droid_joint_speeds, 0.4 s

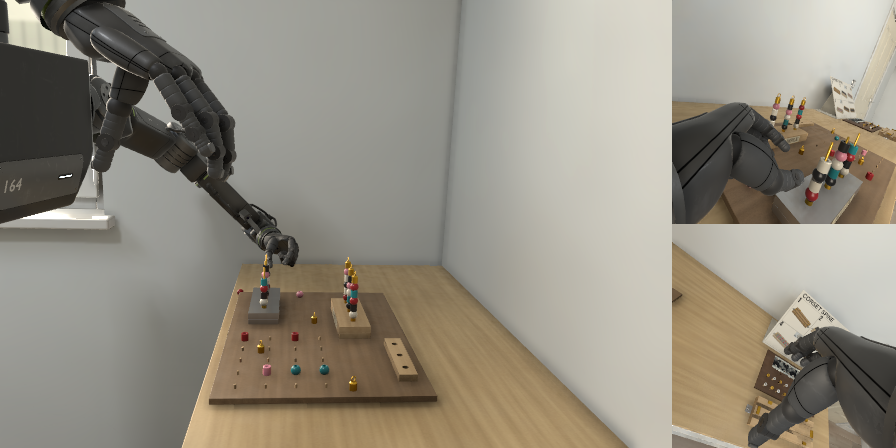R joints 142 81 -117 128 -96 79 -133, 434 -307 378, 0 0 -100, 100 0 0, 81, tips 13 -10 103, 18 89 104, 3 90 105, -11 90 102, -24 88 86. L joints 19 77 -64 64 12 72 106, 385 425 93, -1 -90 -44, -95 15 -28, 14, tips 12 -21 105, 13 -58 105, 6 -37 62, -8 -34 55, -18 -32 50. Torso joints 813. Base. Camera 608 -711 416, -8 98 -20, 100 9 3

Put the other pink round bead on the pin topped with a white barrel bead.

[0.00, 0.00, 0.00, 0.00, 0.00, 0.00, 0.00, 0.00, 0.000, 0.000, 0.000, 0.000, 0.000, 0.000, 0.000, 0.000, 0.000, 0.000, 0.000, 0.000, 0.000, 0.000, 0.000, 0.25, 0.03, 0.02, 0.07, -0.60, -0.16, -0.12, 0.83, 0.000, 0.000, 0.000, 0.000, 0.000, 0.000, 0.000, 0.000, 0.000, 0.000, 0.000, 0.000, 0.000, 0.000, 0.000, 0.000, 0.000, 0.000, 0.000]
